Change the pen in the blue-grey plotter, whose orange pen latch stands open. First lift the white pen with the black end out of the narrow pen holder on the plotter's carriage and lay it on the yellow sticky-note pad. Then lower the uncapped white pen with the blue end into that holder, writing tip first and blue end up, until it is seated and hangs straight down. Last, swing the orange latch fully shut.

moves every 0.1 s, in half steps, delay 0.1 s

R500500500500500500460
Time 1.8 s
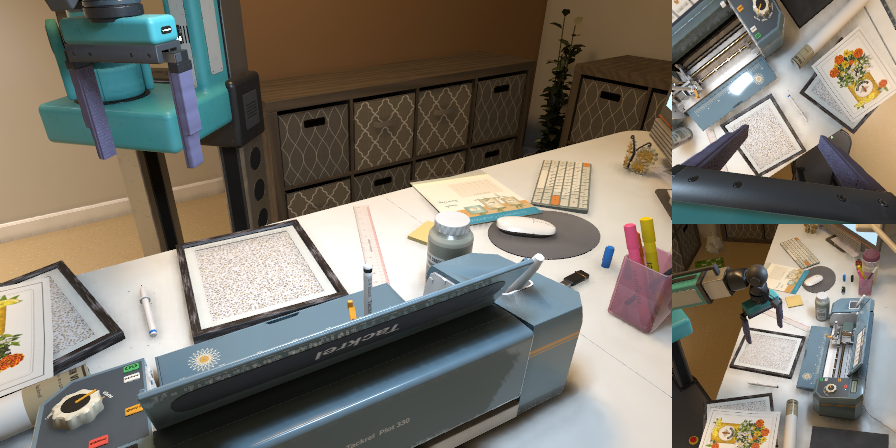C529 R436556398500600500404500529128e424493419

R509502497496496501460
R526508491491490503460
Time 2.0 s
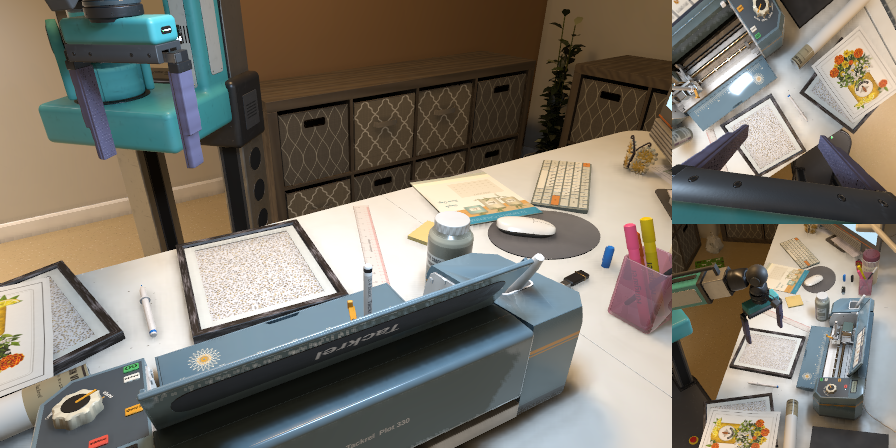C529 R436556398500600500404500529128e424493419

R544514484482484505500
R559518478475480505460
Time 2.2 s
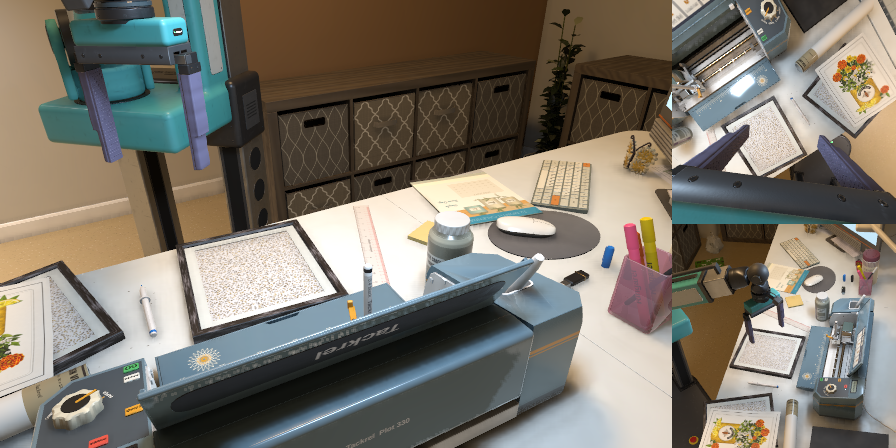C529 R439557397499600495403500525113e427494421

R568520477472476504460
R570520475472474504460
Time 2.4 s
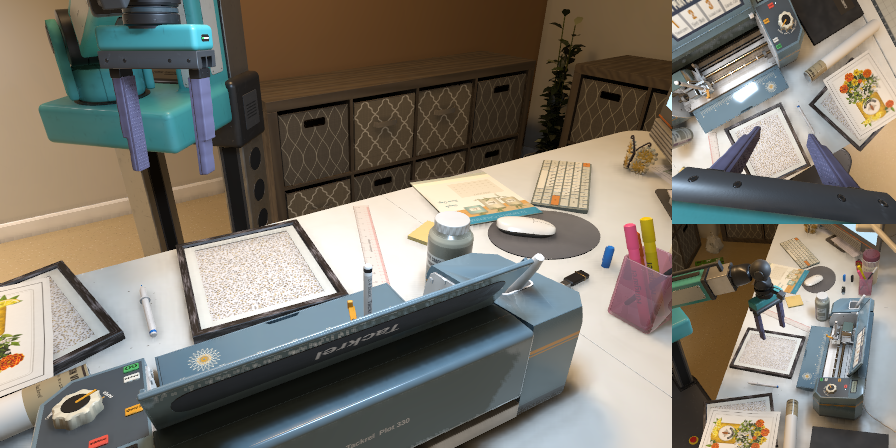C529 R446559395498599486402500517074e433496424

R573520474470474503472
R575520474470474501500
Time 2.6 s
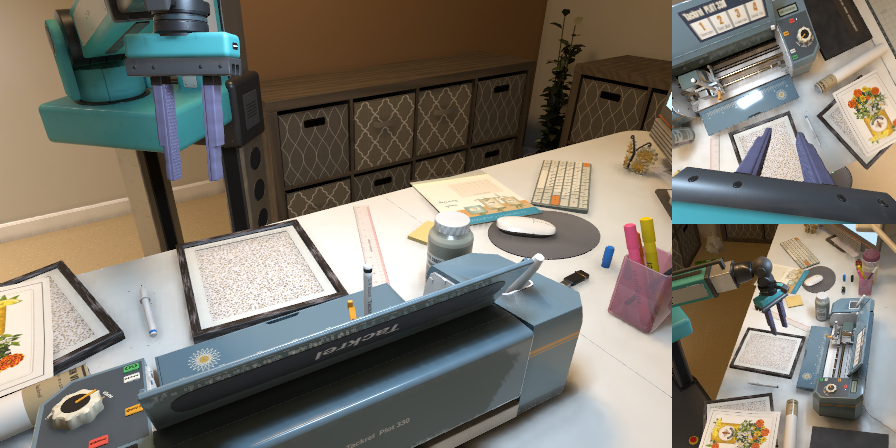C529 R454561392498597475400500508037e439499428

R575520474469474499500
R575518474470474497500
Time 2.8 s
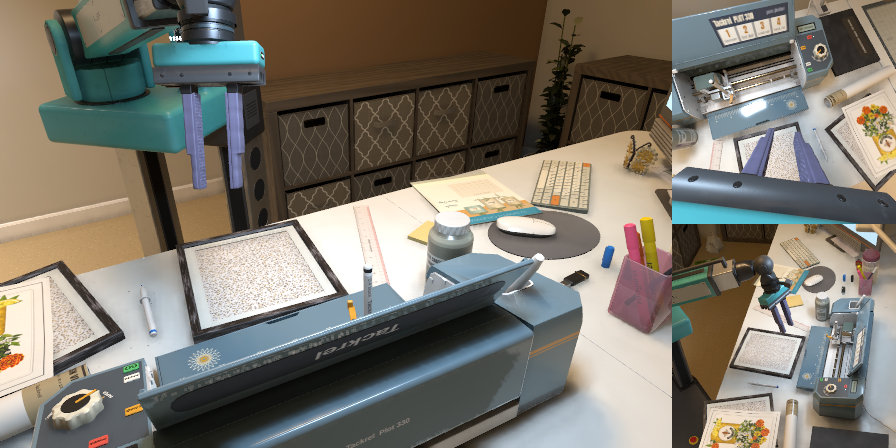C529 R462563390500594465400500498036e444502432

R574518476470476495500
R576518477470476495500
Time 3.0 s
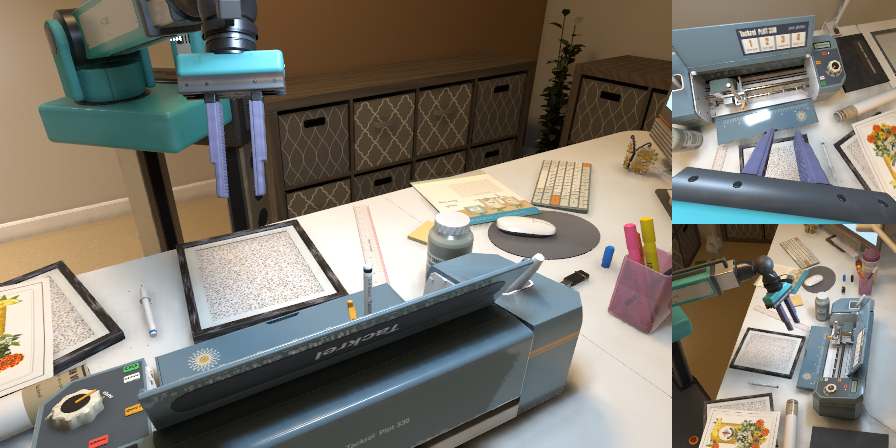C529 R469565387505589455401500489036e448507436

R578518477470474495500
R578516477471474493500
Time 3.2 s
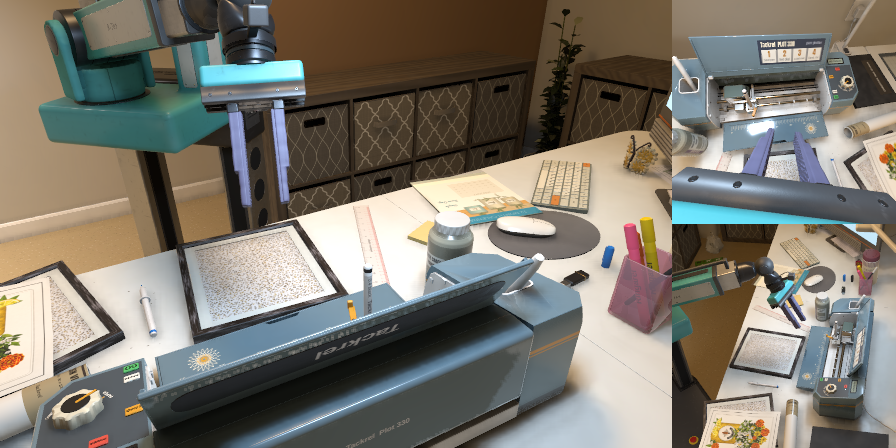C529 R478567385510584446402500480036e452511439

R578516477471474491500
R577516479472474489500
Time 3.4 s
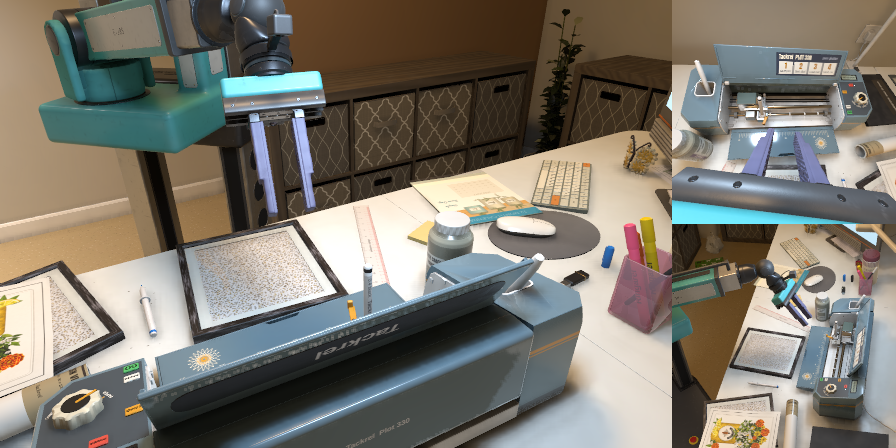C529 R486569383518577439404499471036e454516442

R568514483476476491500
R555510485482482490500
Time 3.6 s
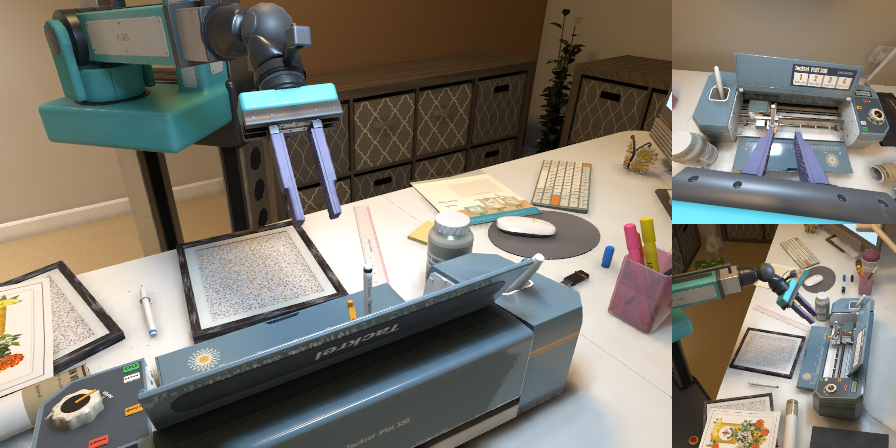C529 R492570381524572435406500465036e456522443

R534506490488488492500
R514504496
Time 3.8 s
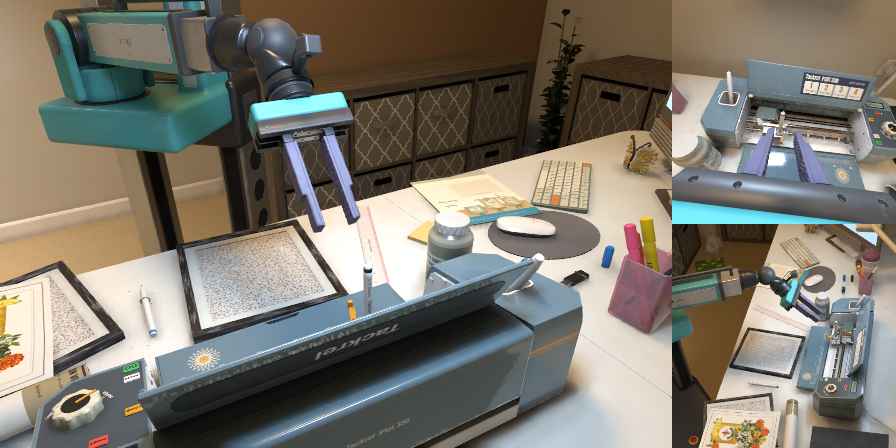C529 R499572379532565432410500457036e458526444

hold
hold
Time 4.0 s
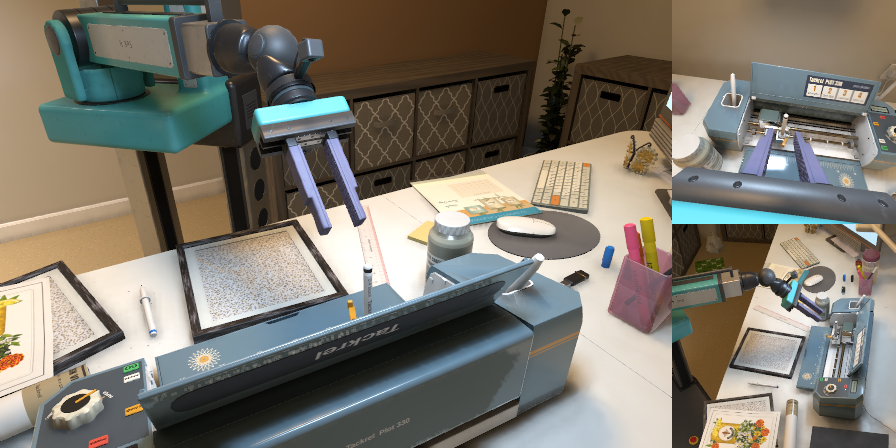C529 R500572379534564431410500456036e457528444

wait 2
R501500498
R505510491494500498500
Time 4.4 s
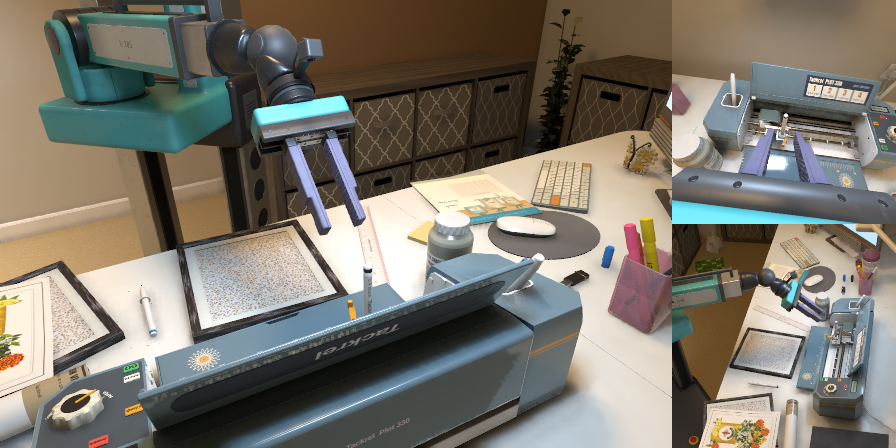C529 R500572379534564431410500456036e457528444

R508524481487500494500
R512536472480502490500
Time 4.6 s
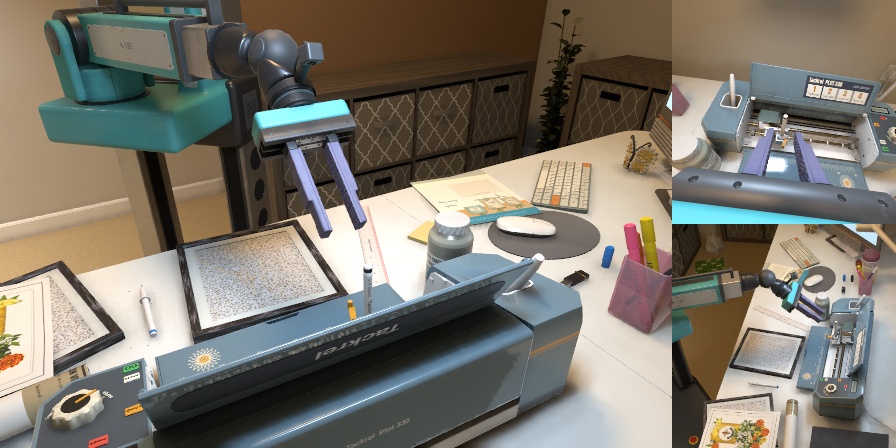C529 R501573378535562429410500456036e458529444

R512544466474502488500
R517546463474500488500
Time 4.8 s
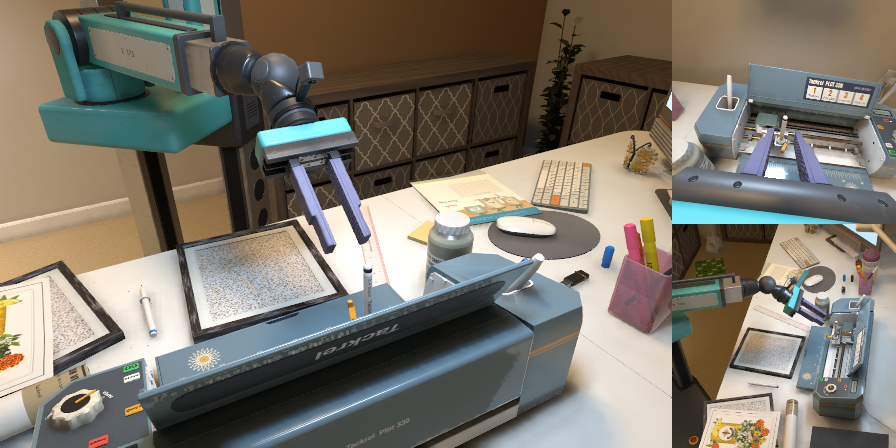C529 R502578375536555425410500457036e458535444

R517542463476500489500
R517534465480500490500
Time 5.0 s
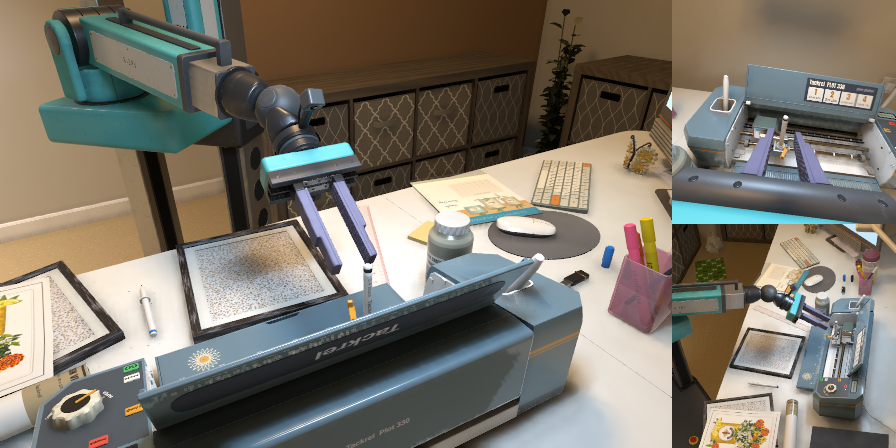C529 R504582371538546420410500457036e458545443

R515526471483500493500
R511516476489500495500
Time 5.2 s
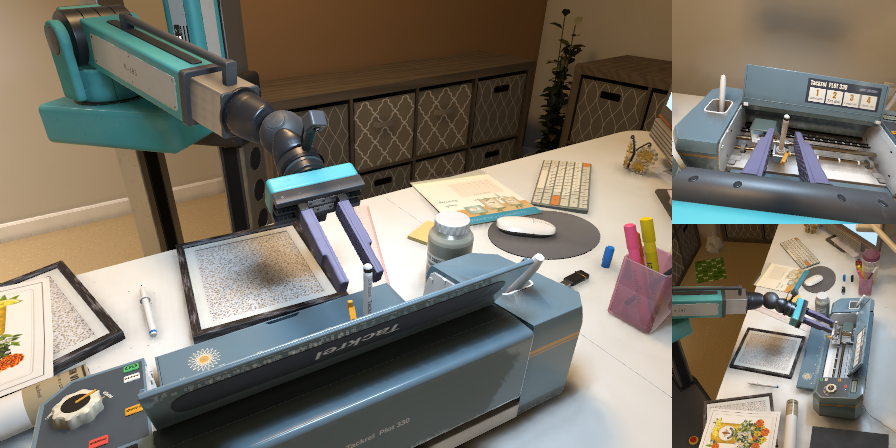C529 R506586367540539417410500457036e459552442

R508508481493500496500
R503504489
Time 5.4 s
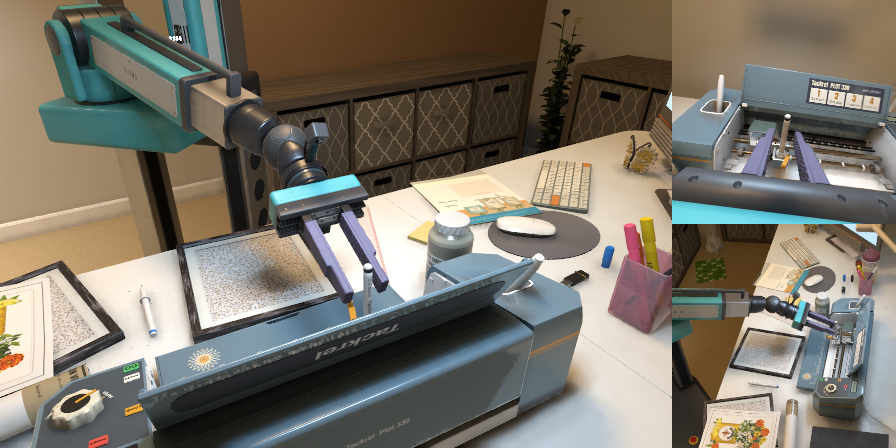C529 R507587365541535416410500457036e460557441

hold
hold
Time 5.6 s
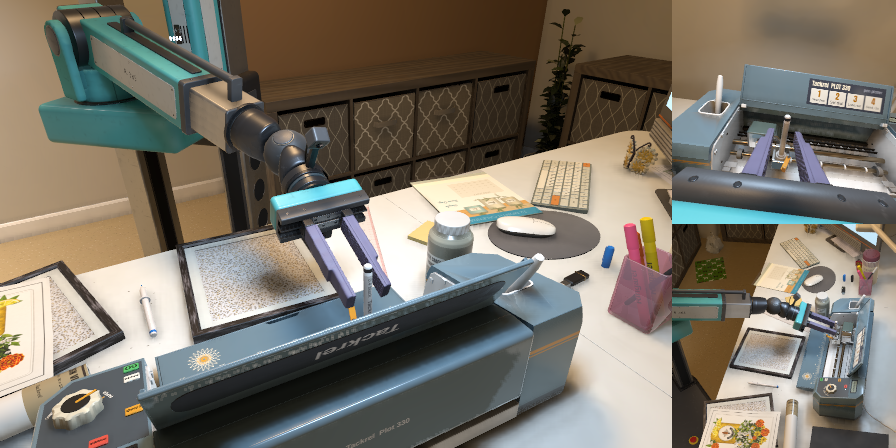C529 R507588364541534415410500457036e460558440

R498498499500500500464
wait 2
R500500500
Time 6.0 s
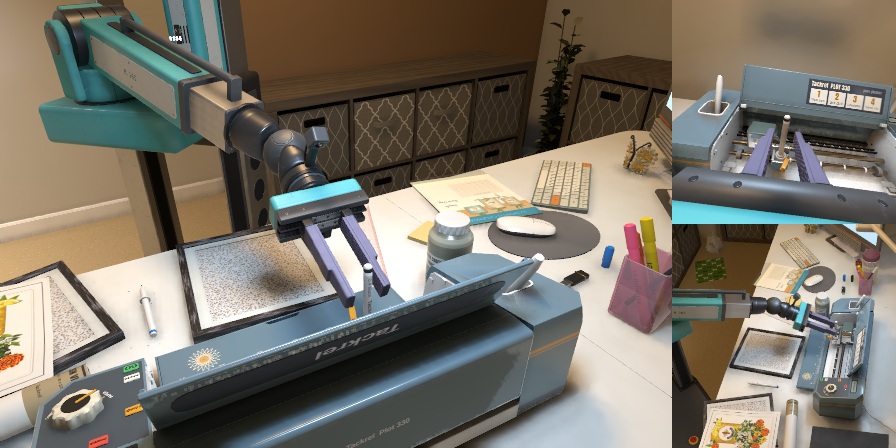C529 R507588364541534415410500457036e460558440

hold
hold
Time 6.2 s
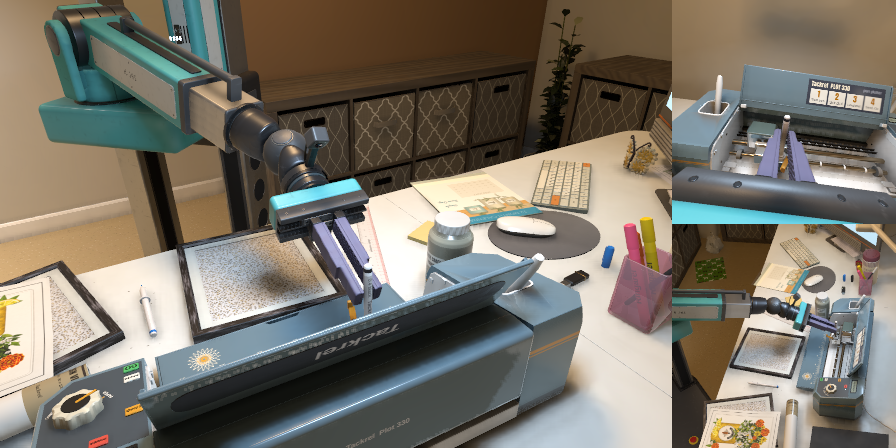C529 R507588364541534415410500457009e460558440

hold
hold
R500486500
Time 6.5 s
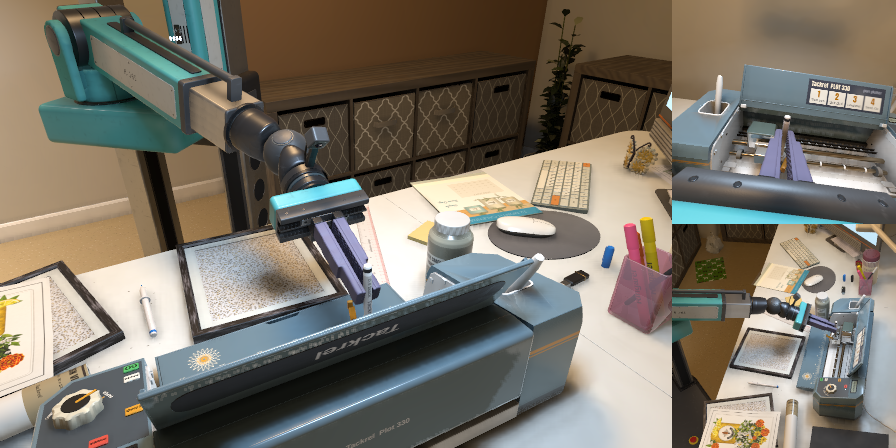C529 R507588364541534415410500457009e460558440

R500470500
R500454500
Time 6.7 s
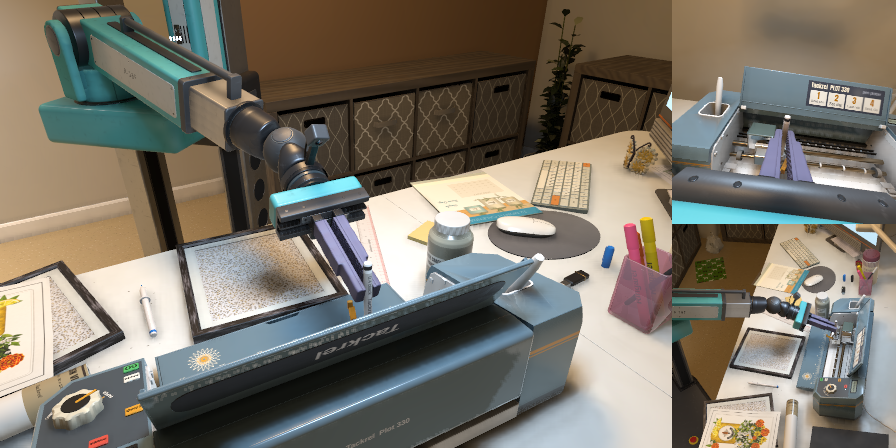C529 R507586364541534415410500457009e460557440

R501444502501500502500
R503440509509502505500
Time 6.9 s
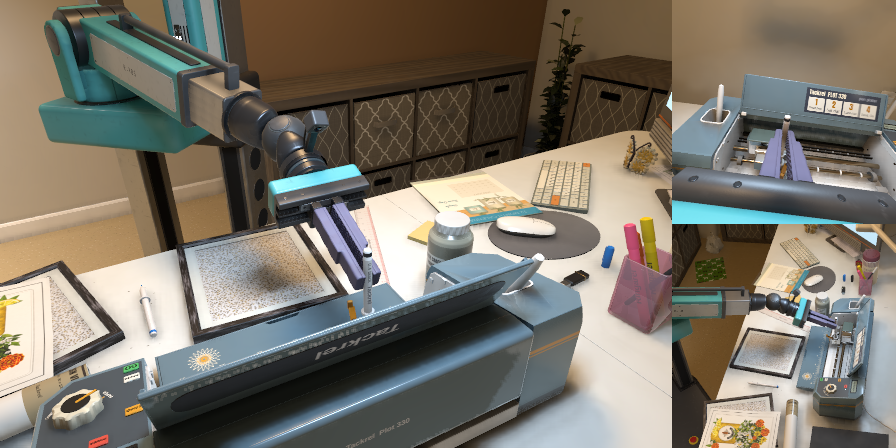C529 R507581364541535415410500457009e460554440

R509442519517504507500
R517454534524504511500
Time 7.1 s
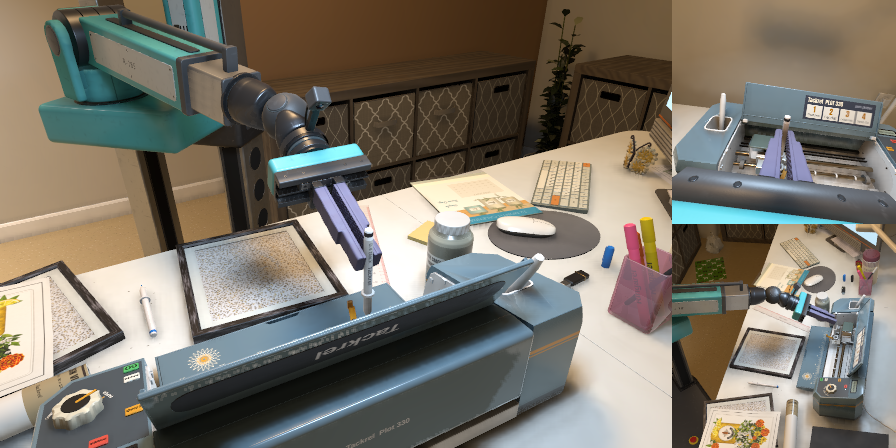C529 R507574366539539417409500458009e461547440

R523470549529506513500
R527490562535506515500
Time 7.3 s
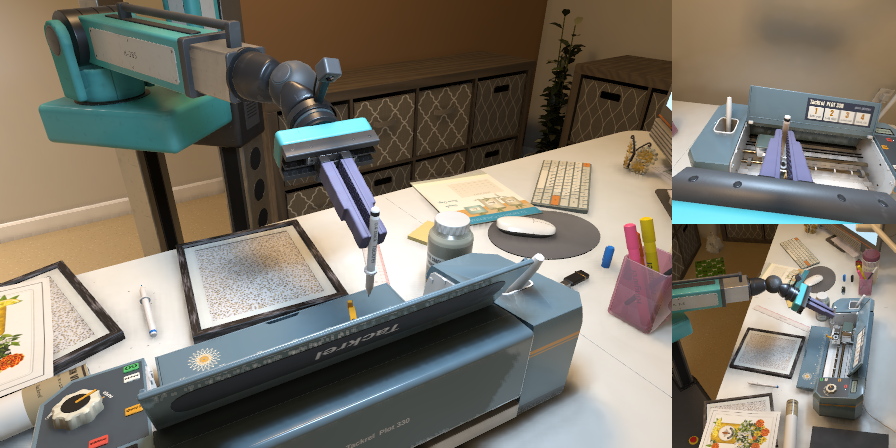C529 R509570370536548420409500459009e464537441

R532504572537506515500
R534512575537506515500
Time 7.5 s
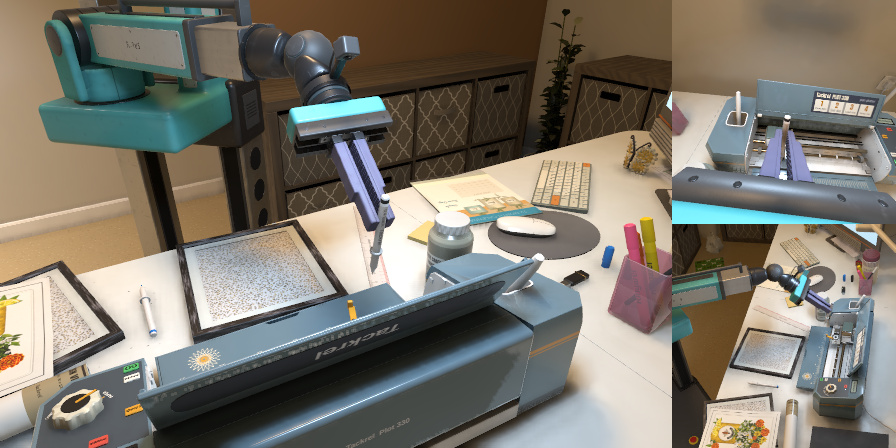C529 R512569377531560426408500461009e469529443

R533514577536506513500
R531514576536506513500
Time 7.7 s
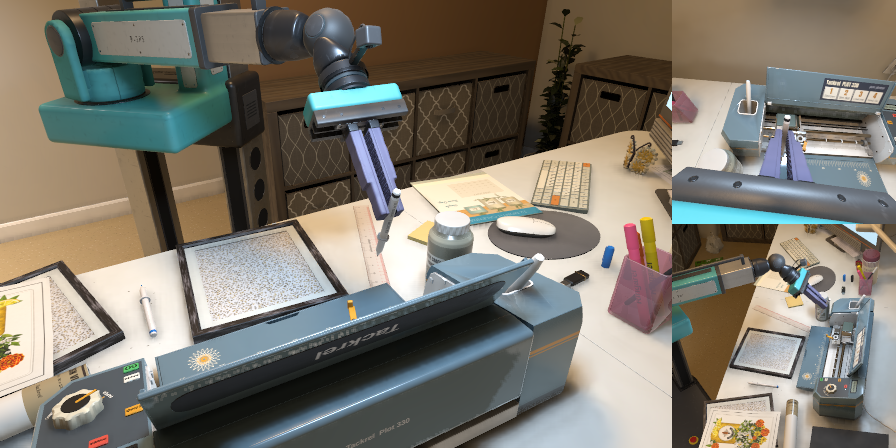C529 R516571385526571434407500463009e476524445

R531512578538506513500
R533510579538506513500
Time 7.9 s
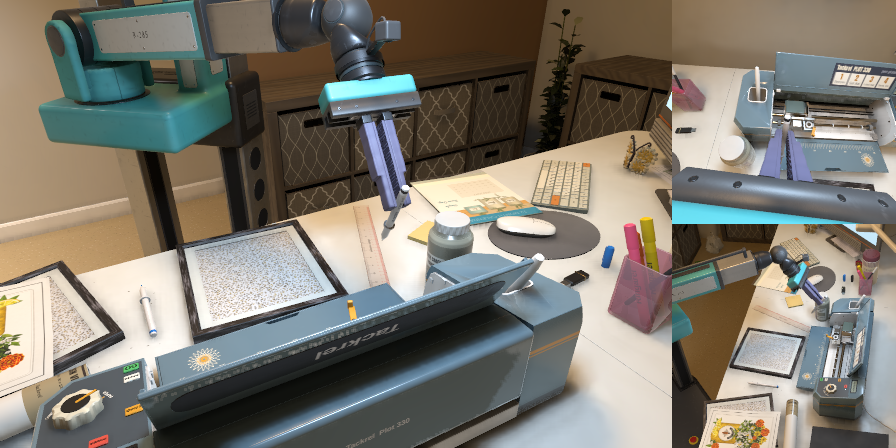C529 R519572393521580443406500465009e482520446

R533510577538506512500
R533512577538508512500
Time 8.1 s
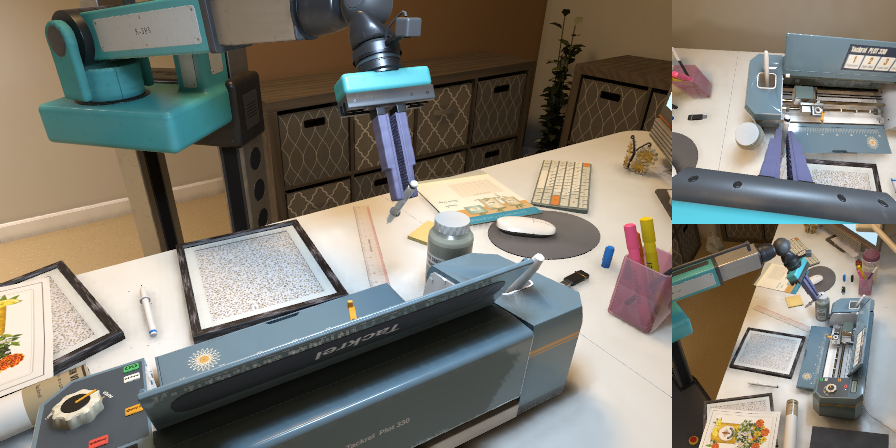C529 R522573402515587454405500467009e489515447

R531516576538508512500
R532526574538506512500
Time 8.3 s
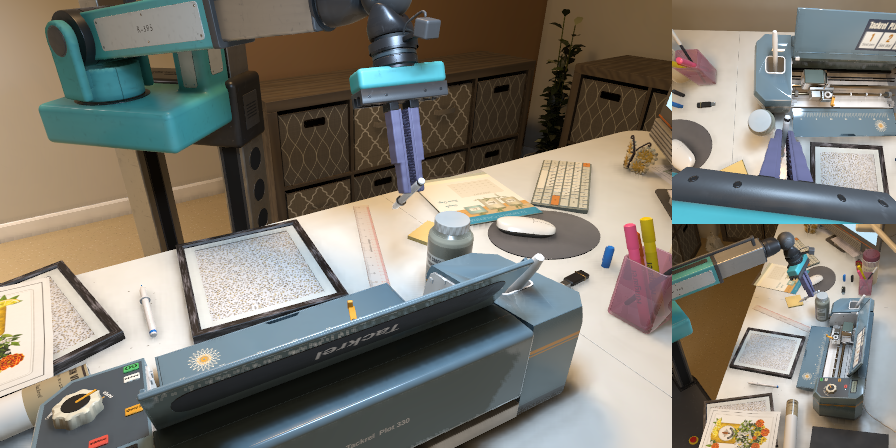C529 R526575410510593466405500470009e495513446

R535540571539506510500
R536554567539506510500
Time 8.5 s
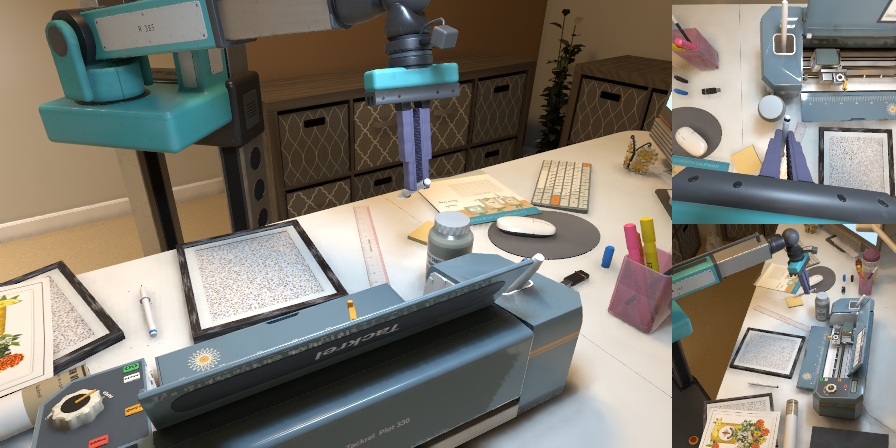C529 R529578418506598479404500472009e502512445

R535560563537506509500
R535564563539506510500
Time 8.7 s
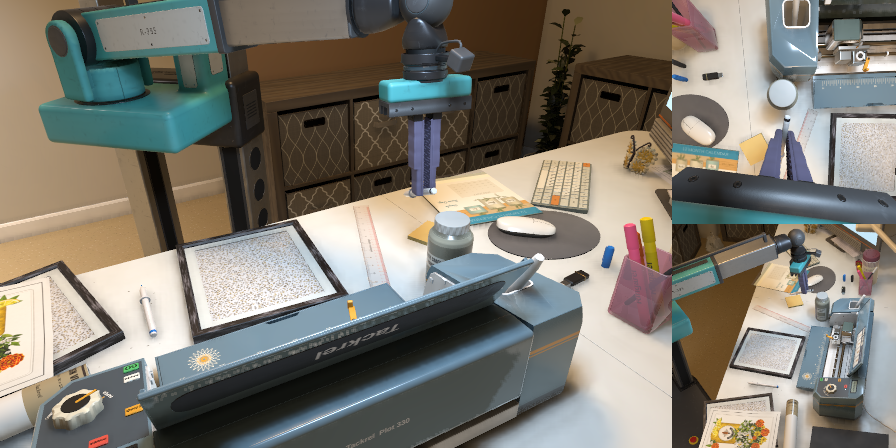C529 R533584425502600492403500474009e508515443

R538564562539506508500
R538562562538506507500
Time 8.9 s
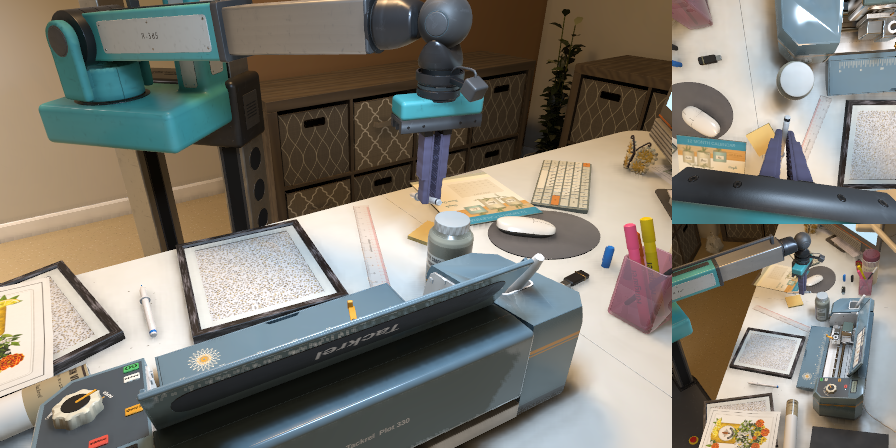C529 R536590431498600506403499476009e515520440

R537558559536508507500
R529548550532506505500
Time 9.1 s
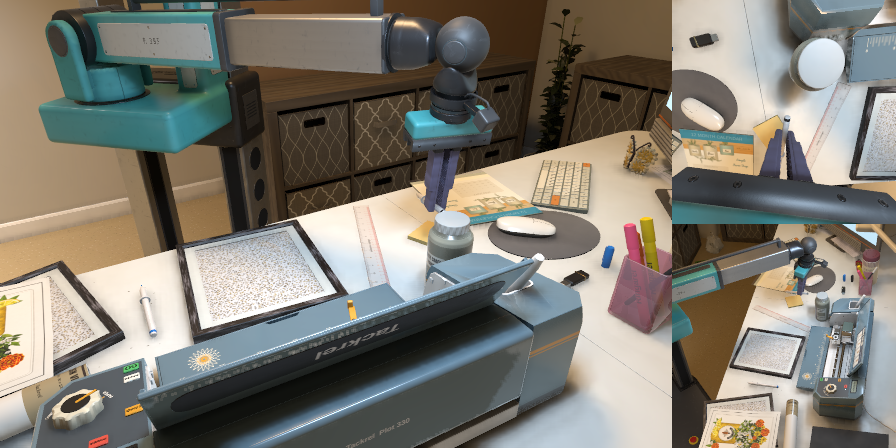C529 R540597438495598519402499479009e520527437

R522536538524504503500
R513518521512502502500
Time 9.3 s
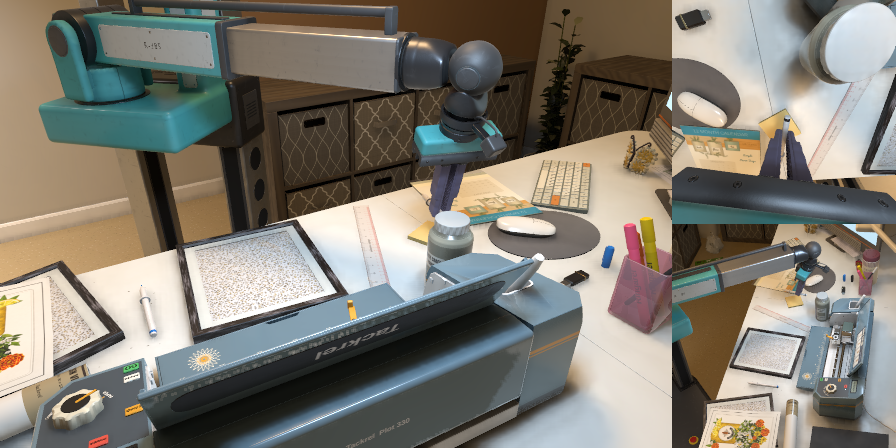C529 R543602443494595530402500481009e525533435

R504506507
hold
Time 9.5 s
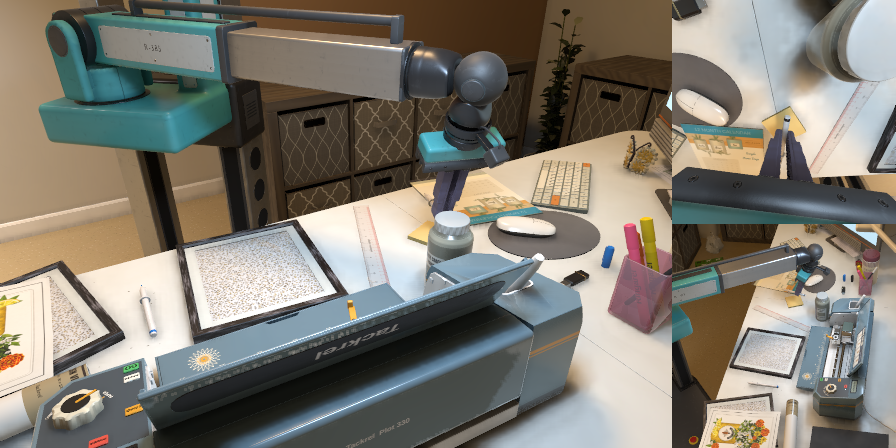C529 R544603445493594533402500481009e527537434

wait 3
R499500498
hold
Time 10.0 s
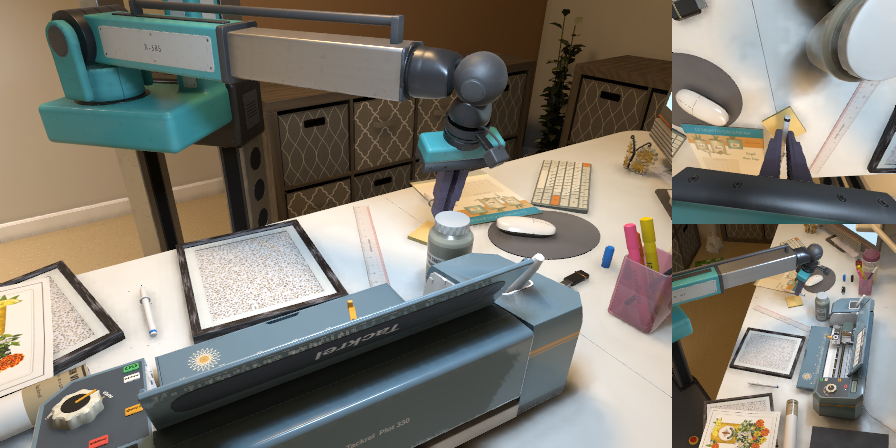C529 R544603445493594533402500481009e527537434

hold
hold
R500518500
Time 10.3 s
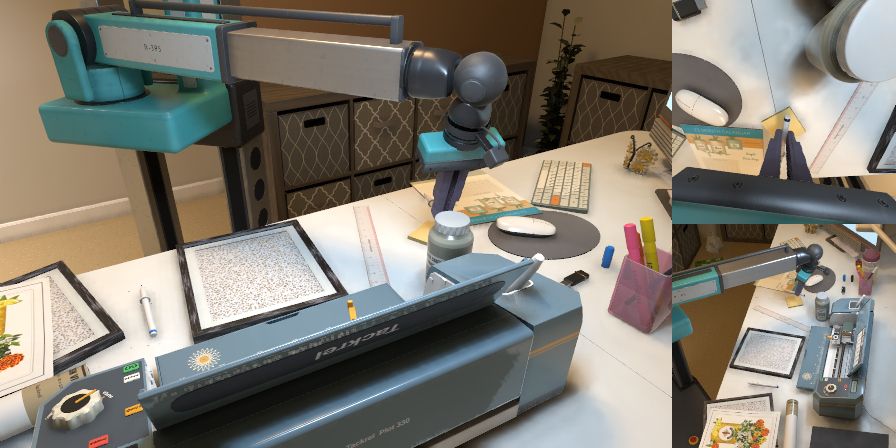C529 R544603444493594533402500481009e527537433

R500536500
R500546500
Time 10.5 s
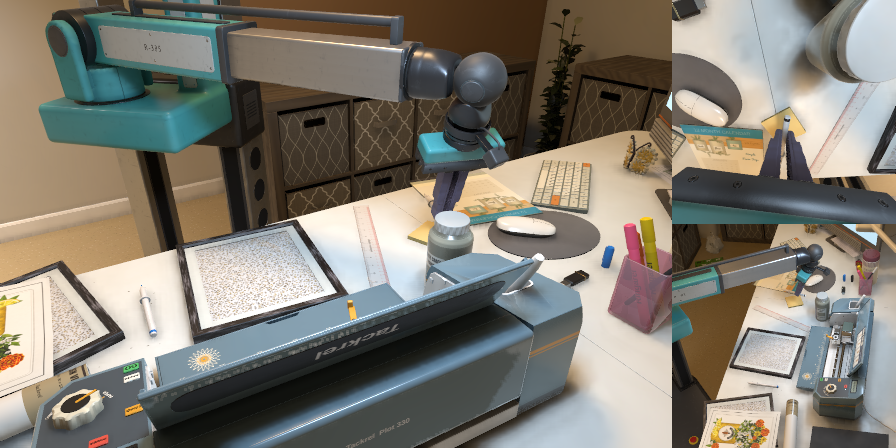C529 R544605444493594533402500481009e527538433

R498544499
R498534499
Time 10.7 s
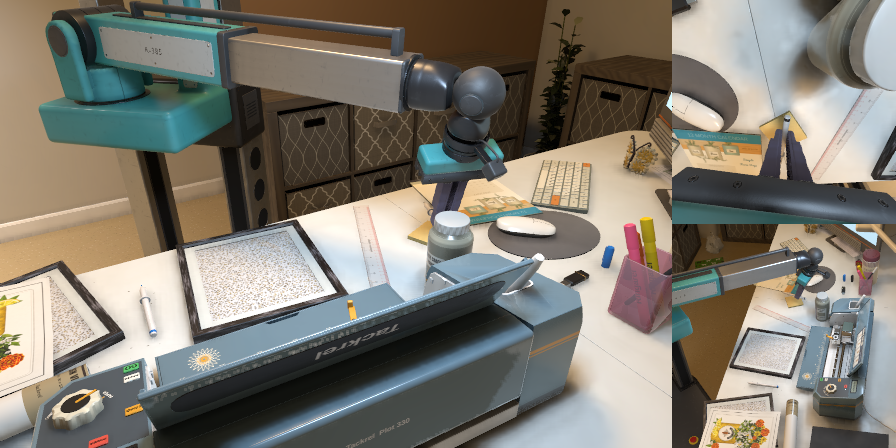C529 R544609445493594533402499481009e527542433

R500520500501500498517
R500508500
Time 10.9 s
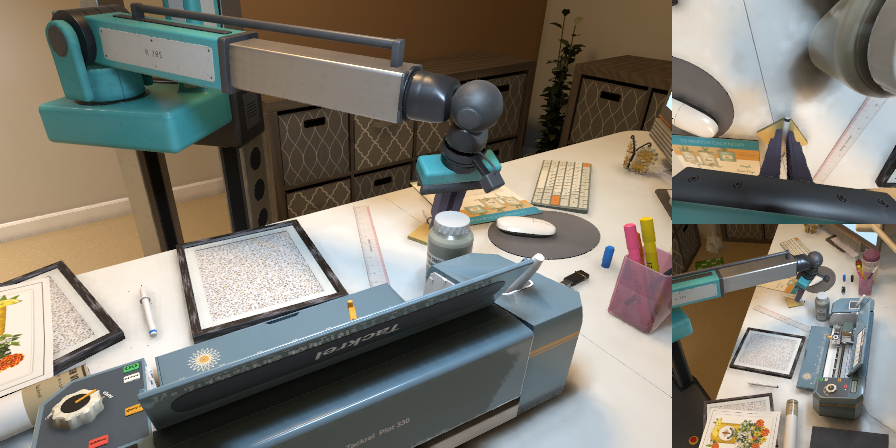C529 R544614445493594533402499481009e527546433

hold
hold
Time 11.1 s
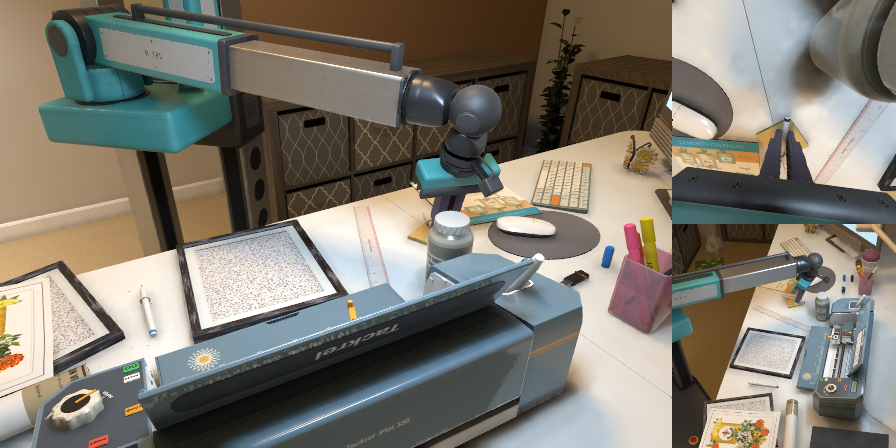C529 R544615445494594533402500481009e526547433

hold
hold
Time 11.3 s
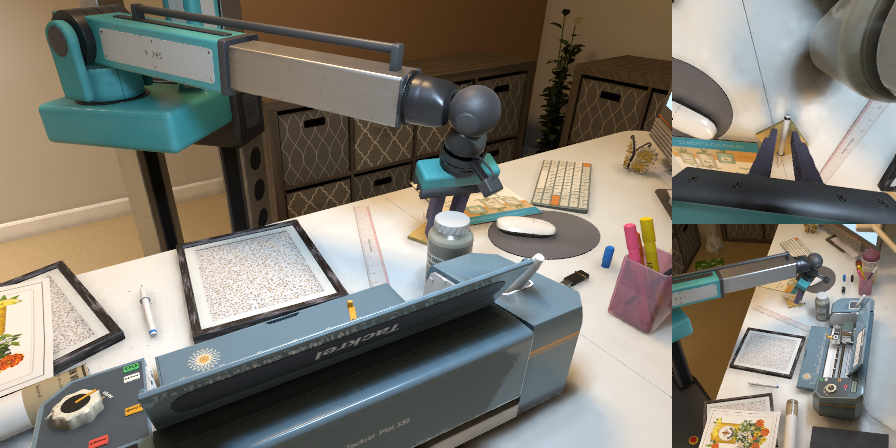C529 R544615445494594533402500481026e526547433

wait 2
R496486499
R489470495499500502508
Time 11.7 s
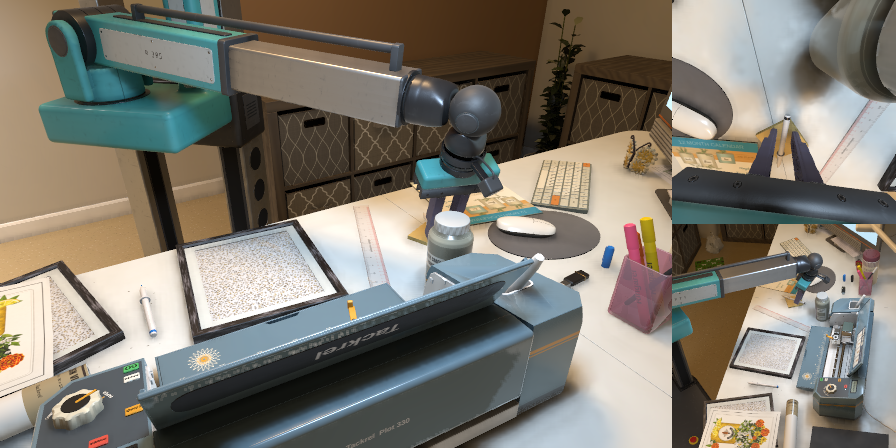C529 R544615445494594533402500481026e526547433

R471454485496498501500
R451446477492496498500
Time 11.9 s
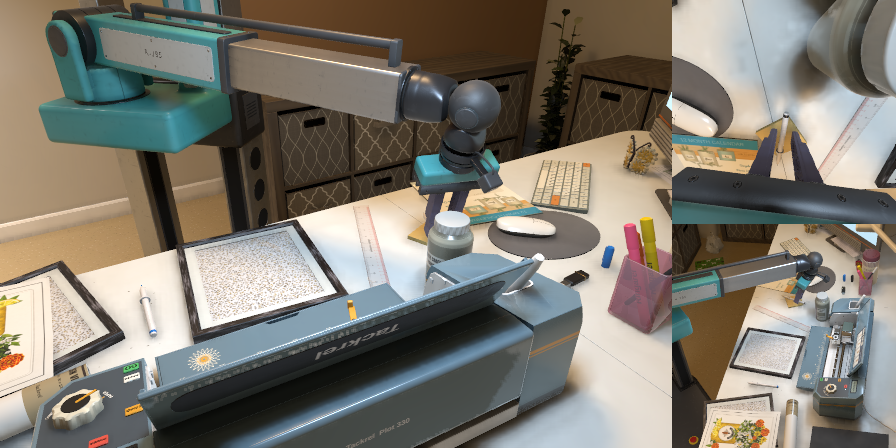C529 R543613444494594533402500481026e526544433

R428448468490494497500
R413456461488494498500
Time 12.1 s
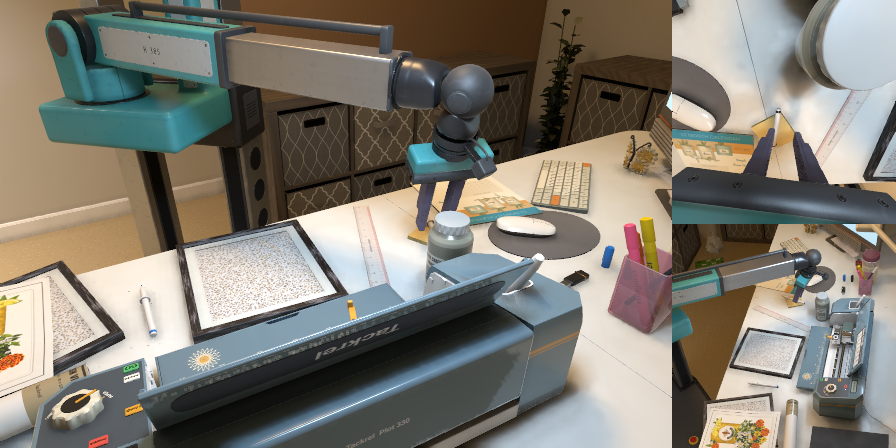C529 R538606442494595531402500480034e521539433

R404468457490494499500
R399480453490492499500
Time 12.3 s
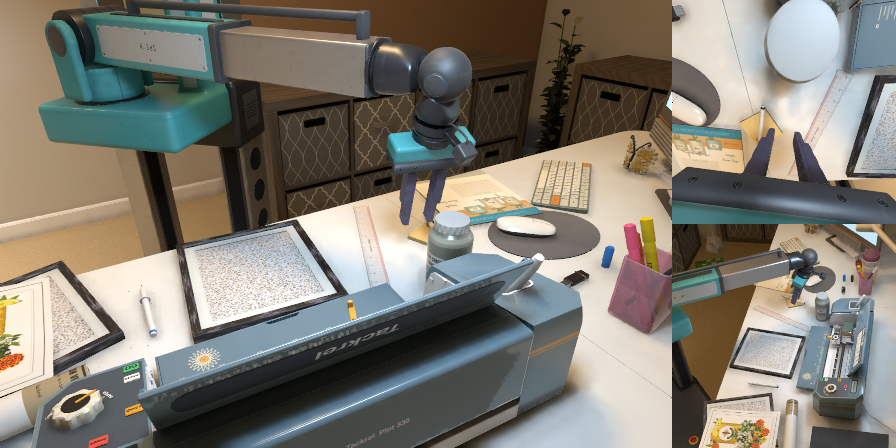C529 R529601438494596526403500478034e512534432

R397488452492492500500
R397492454492492500500
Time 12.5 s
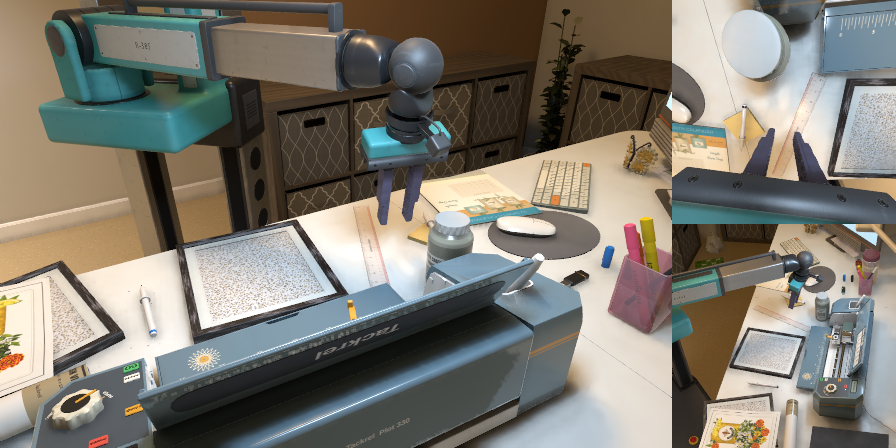C529 R519599433494597523403500475034e502531431

R397494454492492498500
R397496454492492498500
